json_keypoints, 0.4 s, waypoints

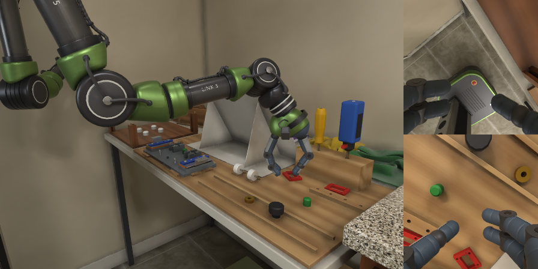R 566 -371 86, 0 1 -100, -62 79 1, 26, tips 0 -22 145, 12 21 147, -12 21 147. L 327 422 159, 0 0 -100, 75 -66 0, 40, tips 0 29 129, 12 -28 131, -12 -28 131. Base. Camera 44 -775 366, 54 80 -28, 82 -57 -5
{"right": {"points": [566.1, -372.5, 205.7, 580.7, -389.4, 85.6, 552.2, -353.2, 85.9], "thumb": [0.0, -22.0, 145.2], "index": [11.5, 21.2, 146.9], "middle": [-11.5, 21.1, 146.7]}, "left": {"points": [327.0, 422.6, 279.0, 349.1, 402.6, 158.9, 304.0, 442.1, 159.0], "thumb": [0.0, 29.2, 129.1], "index": [11.5, -28.0, 130.8], "middle": [-11.5, -27.7, 130.8]}, "base": [0.0, 0.0, 0.000]}

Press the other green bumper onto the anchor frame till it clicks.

{"right": {"points": [572.3, -434.7, 175.4, 583.6, -454.3, 55.4, 560.4, -414.6, 55.5], "thumb": [0.0, -22.2, 145.5], "index": [11.5, 21.7, 147.0], "middle": [-11.5, 21.7, 146.7]}, "left": {"points": [327.0, 422.0, 279.1, 349.0, 402.2, 159.1, 304.2, 441.4, 159.2], "thumb": [0.0, 29.2, 129.0], "index": [11.5, -27.6, 130.7], "middle": [-11.5, -27.3, 130.8]}}
